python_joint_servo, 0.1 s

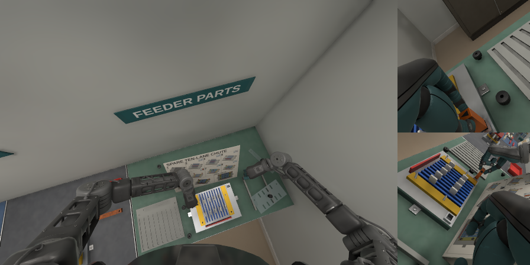R joints -5 52 -32 93 85 -68 -106, 280 -300 137, 0 0 -100, -38 92 0, 21, tips 17 21 106, 17 72 107, 6 44 74, -10 41 66. L joints 27 26 -93 87 73 -65 -104, 141 52 80, -3 -2 -100, 95 30 -4, 2, tips 16 -36 124, 16 -59 125, 7 -46 63, -10 -44 55. Torso joints 733. Base. Head 0 69. Camera 216 0 991, 36 0 -93, 0 -100 0
right.servo_j([-0.084, 0.904, -0.554, 1.615, 1.477, -1.185, -1.849])
right.gripper.move(0.021)
right.move_thumb(0.017, 0.021, 0.106)
right.move_index(0.017, 0.072, 0.107)
right.move_middle(0.006, 0.044, 0.074)
right.move_ring(-0.010, 0.041, 0.066)
left.servo_j([0.477, 0.457, -1.628, 1.522, 1.272, -1.139, -1.812])
left.gripper.move(0.002)
left.move_thumb(0.016, -0.036, 0.124)
left.move_index(0.016, -0.059, 0.125)
left.move_middle(0.007, -0.046, 0.063)
left.move_ring(-0.010, -0.044, 0.055)
torso.move(0.733)
base.move(0.000, 0.000, 0.000)
head.move(0.000, 1.201)

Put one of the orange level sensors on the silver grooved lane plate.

right.move_ring(-0.010, 0.041, 0.065)
left.servo_j([0.473, 0.451, -1.628, 1.506, 1.273, -1.135, -1.822])
left.gripper.move(0.000)
left.move_thumb(0.017, -0.047, 0.120)
left.move_index(0.018, -0.047, 0.120)
head.move(0.002, 1.198)
